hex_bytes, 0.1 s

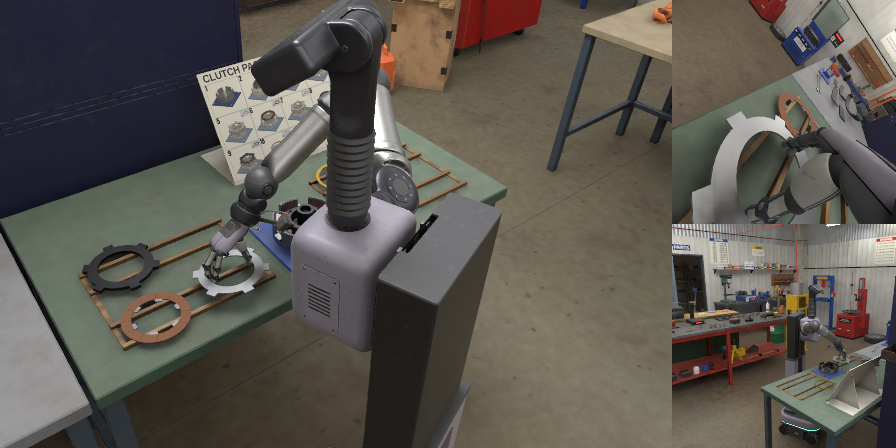R -204 882 948, 1 100 1, -79 2 -61, 76, tips 14 -4 105, 19 86 105, 6 85 106, -8 34 56. Base. Camera 928, 1 62 78, 100 -2 0

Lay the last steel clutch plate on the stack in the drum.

7BE74C75D7FE7FE8600007FE7F37F37FD80A7F47FD8167EF800800800800800800
